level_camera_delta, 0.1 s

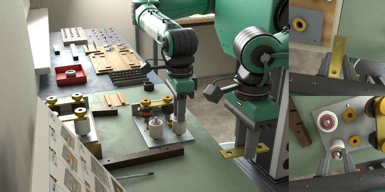R 85 434 806, 0 100 0, -18 0 98, 25. L 194 380 555, 0 100 0, -27 0 96, 25. Base. Camera 504, -1 42 91, 100 3 0

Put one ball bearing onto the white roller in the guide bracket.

R500500500500500500510 L500500500500500500492 B500500500
